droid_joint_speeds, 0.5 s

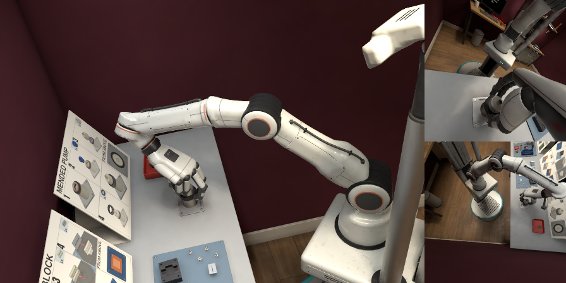R joints -17 47 58 -53 146 131, 592 164 60, 0 -1 -100, -99 -15 0, 49, tips 16 31 176, 35 99 178, 9 103 178, -14 61 79, -31 60 72. Torso joints 423. Base. Camera -155 887 1069, 50 -60 -62, -82 -55 -14

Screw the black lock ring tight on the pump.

[0.00, 0.00, 0.00, 0.00, 0.00, 0.00, 0.61, -0.027, -0.065, 0.014, 0.008, 0.032, 0.008, 0.003, 0.038, 0.011, 0.000, 0.000, 0.000, 0.000, 0.000, 0.000, 0.000, 0.000, 0.000, 0.000]
